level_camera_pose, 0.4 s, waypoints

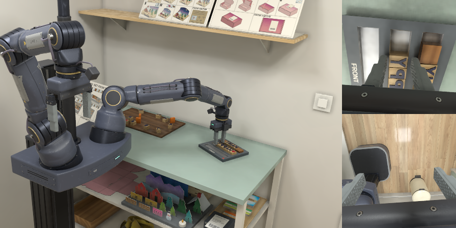R -248 391 943, 0 100 0, -51 0 -86, 110. L 297 853 1841, 0 100 0, 84 0 55, 38. Base. Camera 892, 2 36 93, 100 -5 0
R438598486500600500449500414110 L574713710500600500584500555038 B500500500

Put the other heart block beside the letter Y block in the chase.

L569705713500600500579500562038
